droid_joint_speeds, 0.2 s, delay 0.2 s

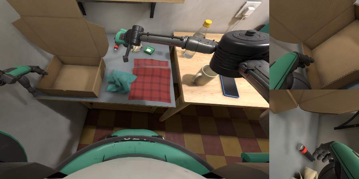R joints 83 14 -96 70 36 -35 8, 660 57 104, 56 -19 -81, 41 91 7, 70, tips 15 4 124, 21 89 125, 4 89 125, -12 90 122, -28 92 108. L joints -17 34 39 121 51 -76 -10, 381 459 115, 0 0 -100, -100 0 0, 96, tips 15 12 123, 21 -106 124, 4 -106 125, -13 -107 122, -28 -104 102. Torso joints 231. Base. Head 0 55. Camera 129 0 541, 45 0 -89, 0 -100 0

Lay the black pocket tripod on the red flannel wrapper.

[0.13, -0.09, -0.29, -0.19, 0.32, 0.37, -0.48, 0.27, 0.000, 0.000, 0.000, 0.000, 0.000, 0.000, 0.000, 0.000, 0.000, 0.000, 0.000, 0.000, 0.000, 0.000, 0.000, 0.00, 0.00, 0.00, 0.00, 0.00, 0.00, 0.00, 0.00, 0.000, 0.000, 0.000, 0.000, 0.000, 0.000, 0.000, 0.000, 0.000, 0.000, 0.000, 0.000, 0.000, 0.000, 0.000, 0.000, 0.000, 0.000, 0.00, 0.00, 0.00]
